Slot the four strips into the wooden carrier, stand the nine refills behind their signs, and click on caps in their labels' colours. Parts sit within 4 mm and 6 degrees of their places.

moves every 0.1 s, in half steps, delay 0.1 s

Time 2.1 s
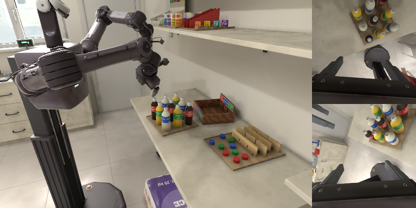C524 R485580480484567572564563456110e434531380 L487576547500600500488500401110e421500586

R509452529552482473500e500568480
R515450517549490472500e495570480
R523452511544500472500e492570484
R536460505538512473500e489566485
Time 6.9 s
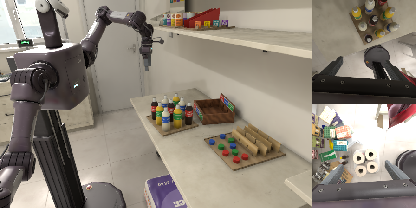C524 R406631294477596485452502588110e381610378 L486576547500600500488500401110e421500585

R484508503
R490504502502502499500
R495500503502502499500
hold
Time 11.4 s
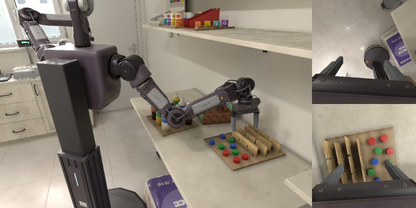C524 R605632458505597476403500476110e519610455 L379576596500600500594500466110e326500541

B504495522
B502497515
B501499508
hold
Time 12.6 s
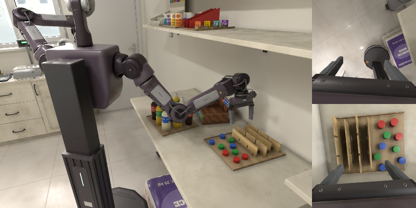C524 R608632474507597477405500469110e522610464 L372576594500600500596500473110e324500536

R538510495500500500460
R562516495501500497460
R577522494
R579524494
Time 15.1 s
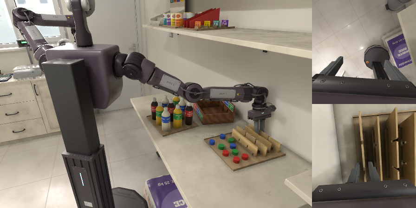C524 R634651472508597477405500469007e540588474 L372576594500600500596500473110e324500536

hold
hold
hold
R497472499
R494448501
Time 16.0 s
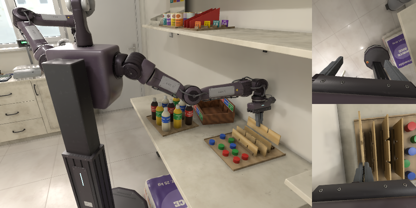C524 R632639475508597477405501470003e538592473 L372576594500600500596500473110e324500536

R450466581503504488500
R452472589506502484500
R454482595506504484500
R456490598507506486500
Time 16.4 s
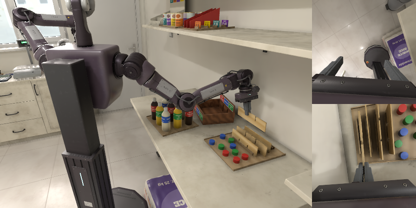C524 R622631492516596479404510473003e531602474 L372576594500600500596500473110e324500536

R459492597507506492500
R461494596507506497500
R462494598506506499500
R459494599504508505500
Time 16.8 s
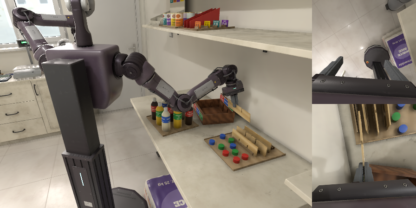C524 R614630514522596482404518478003e528604480 L372576594500600500596500473110e324500536

R457496600500512513500
R456498598496512520500
R457502591494512520500
R459508581492510517500
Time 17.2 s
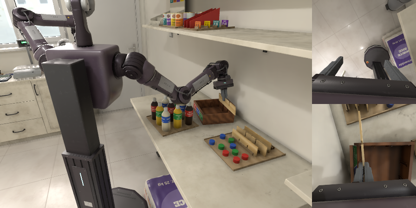C524 R605629537512597480401509486003e529598494 L372576594500600500596500473110e324500536

R468510559495508509500
R478510537499504503500
R487504515
hold
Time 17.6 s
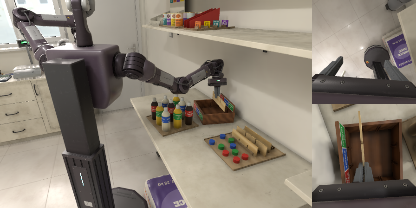C524 R598632551503597476400501492003e529590506 L372576594500600500596500473110e324500535

hold
hold
R497500499
R497498499
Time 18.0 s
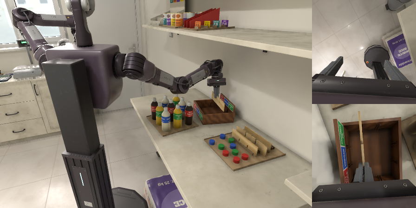C524 R598632551503597476400501492003e529591506 L372576594500600500596500473110e324500535

R497498499498500501500
R498502496496500500500
R498506496494500501500
R497510499494500501500
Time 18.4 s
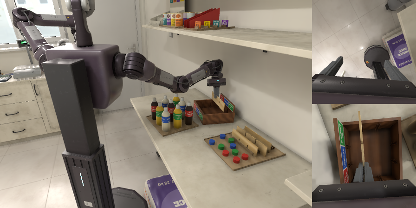C524 R598633552502597474400500492003e529590507 L372576594500600500596500473110e324500535

R496510502495500498500
R497506504
R496504502502500499500
R497506499507500501500
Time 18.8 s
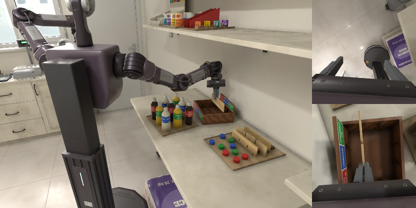C524 R598635552502595470400500492003e529588509 L372576594500600500596500473110e324500535

R496508497509500500500
R498508496
R498506496503500501500
R494504496
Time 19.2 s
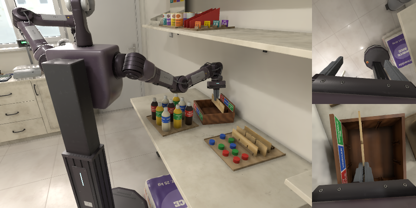C524 R598637552502597475400500492003e528590508 L372576594500600500596500473110e324500535

hold
R497500499
R499504498
R497510499
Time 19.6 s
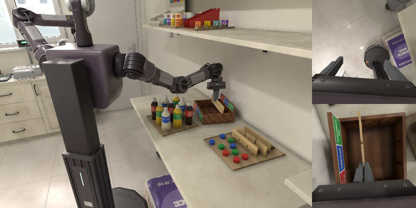C524 R598638552502597475400500492003e528590508 L372576594500600500596500473110e324500535

R496520497
R497532499
R497538499
R497534499
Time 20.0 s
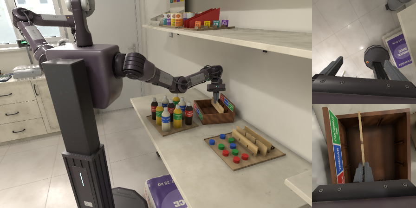C524 R598644552501597475400499492003e527591508 L372576594500600500596500473110e324500535

R496528497
R496518497
R496510497e500500500
hold
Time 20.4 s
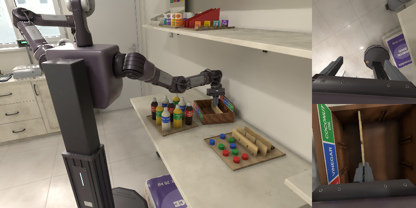C524 R598650552502597475400500492003e527591509 L372576594500600500596500473110e324500535

hold
hold
R497502499500500500515
R497500499500500500521
hold
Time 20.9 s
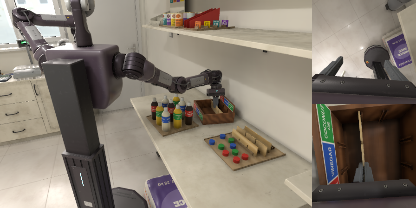C524 R598650552502597475400500492003e527591509 L372576594500600500596500473110e324500536

hold
hold
R496494495
R496486495
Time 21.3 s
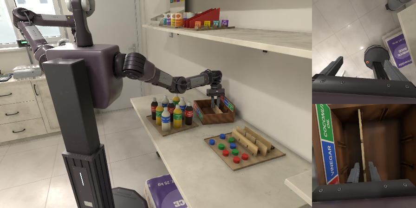C524 R598651552502597475400500492024e527591509 L372576594500600500596500473110e324500535

R496480495
R496484497
hold
hold
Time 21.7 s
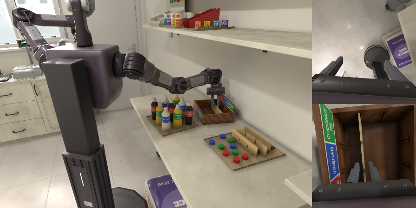C524 R598648552502597475400500492024e527592508 L372576594500600500596500473110e324500535

hold
R498492496 L498496496
R498480496e502478504 L496484497e505482506
R496466497e500460504 L497466499e505466506
R496452497e500452504 L497454499e507456506
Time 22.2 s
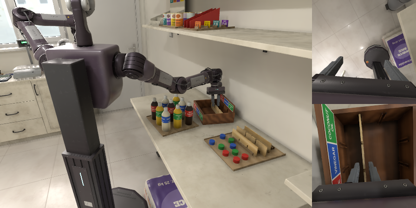C524 R598646552502597475400500492024e527590508 L372574594500600500596500473110e324499535

R494446496e502454504 L496448497e510454502
R496452495e500454504 L498454496e508456503
R496456497e501454506 L498458496e507458506
R497460499e501454506 L497460499e505460506
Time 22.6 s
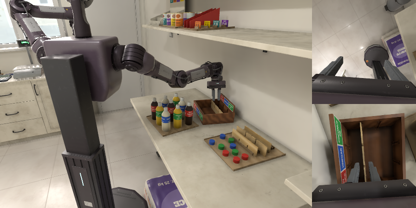C524 R598636552502597475400500492024e527581508 L372563594500600500596500473110e324489535

R497460499e500454504 L497462499e505460506
R496464497e500454504 L496468497e503462507
R496476495e499460507 L496478497e502472508
R496492495e499478507
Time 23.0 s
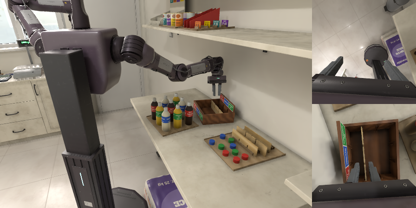C524 R598627552502597475400500492024e527572508 L372555594500600500596500473110e324480535

Re501492506
hold
hold
L498498496
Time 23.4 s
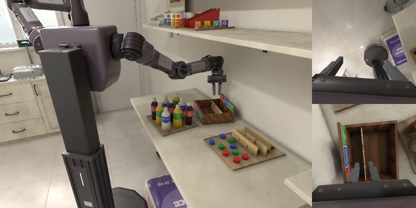C524 R598627552502597475400500492024e527570508 L372554594500600500596500473110e324479535

R498498487
R502502468502498499500
R508506443502496499500
R514510418504492498500
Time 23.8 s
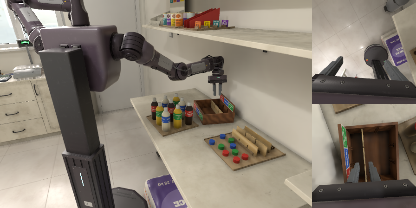C524 R599627549502597476400500491024e527573506 L372554594500600500596500473110e324479535

R518512403505490496500
R517514397505492496500
R517514397504492498500
R516514399502492499500
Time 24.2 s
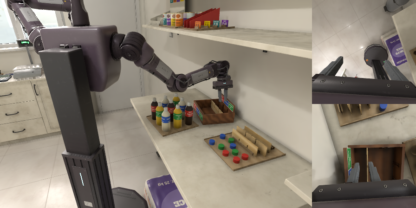C524 R603630529506598479401503485024e524584491 L372554594500600500596500473110e324479535

R517514401501494502500
R516516399499494503500
R516514399499492503500
R516514399500492504500
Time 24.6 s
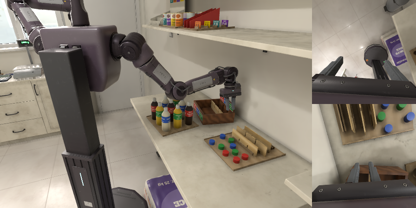C524 R607634507506598481402502480024e522589480 L372554594500600500596500473110e324479536

R516514399502494504500
R516514399501492502500
R517514401502492499500
R516512408502494499500
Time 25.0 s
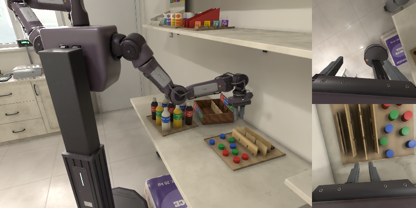C524 R611638484505598482403500474024e521590472 L372554594500600500596500473110e324479536

R511510422500494500500
R508506443500496500500
R506502466500498500500
R500498487
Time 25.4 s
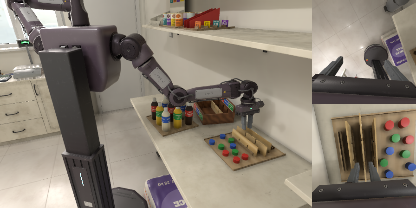C524 R614640467505599484405500470024e521590467 L372554594500600500596500473110e324479536

R496498497
hold
R497498499
R497508499
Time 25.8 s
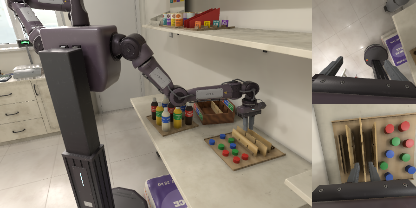C524 R615641466505599484405500469024e522589467 L372554594500600500596500473110e324479536

R500530500
R500544500
R498540501
R497528499
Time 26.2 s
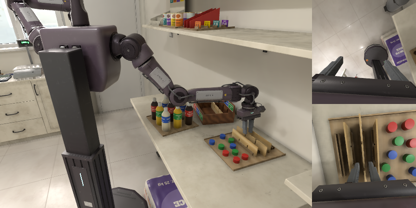C524 R615647466505598483405500469024e522589468 L372554594500600500596500473110e324479536

hold
R497500499
R497498499502500499476
R497498499
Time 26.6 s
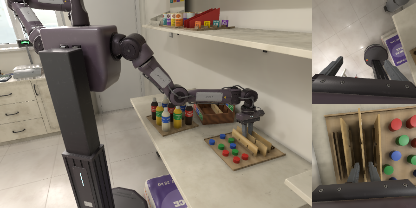C524 R615651466505598483405500469024e522589468 L372554594500600500596500473110e324479536

hold
hold
hold
hold
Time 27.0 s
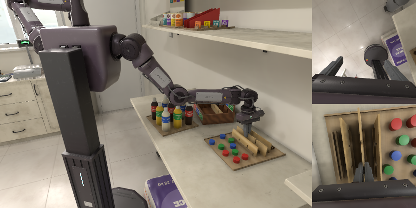C524 R615651466505599484405500469003e522589469 L372554594500600500596500473110e324479536

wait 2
R496474500
R495450503
R486442513499502498500
R476444529
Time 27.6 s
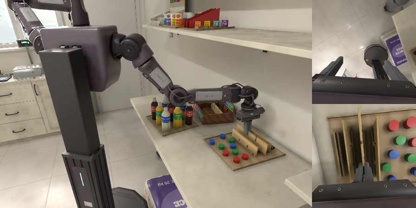C524 R615646466506599484405500469003e521590468 L372554594500600500596500473110e324479536

R463450553499504498500
R453458573501506497500
R450468586503506492500
R451476592505506487500e461526512
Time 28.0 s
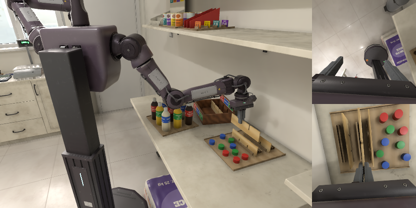C524 R608635478507598484404502472003e516593468 L372554594500600500596500473110e324479536

R452484596505506487500e465522514
R455490597506506490500
R457492600506506493500
R460492603505508497500
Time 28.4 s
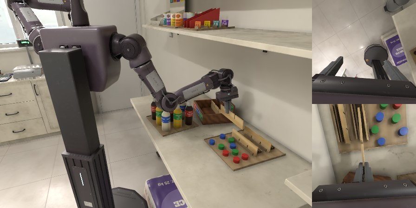C524 R598631499516598486403512477003e509598470 L372554594500600500596500473110e324479536

R463492604506508499500
R465494603504508503500
R468498601500510509500
R471500602496510515500
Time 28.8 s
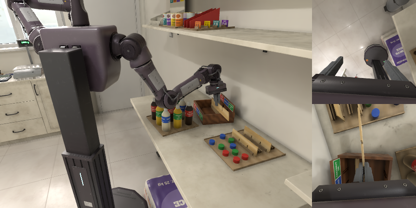C524 R590630523515598488402513483003e510597477 L372554594500600500596500473110e324479536

R474502599494510516500
R478504588495508513500
R483506568497506508500
R489504543
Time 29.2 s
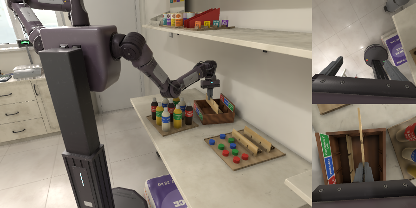C524 R584631545503598483400502491003e516589494 L372554595500600500596500473110e324479536

R495502518
R497500504
hold
hold
